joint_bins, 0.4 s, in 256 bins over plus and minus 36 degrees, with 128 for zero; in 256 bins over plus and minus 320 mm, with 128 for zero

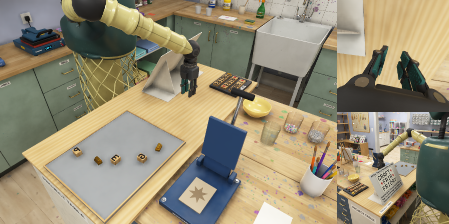R joints 109 26 53 106 100 58 -16, 698 -46 90, 1 0 -100, 100 -4 1, 35. Torso joints 757. Base. Camera 1296 -905 770, -51 60 -62, 76 65 0

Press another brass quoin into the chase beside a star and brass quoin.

139 171 111 142 121 128 101 80 128 128 128 128
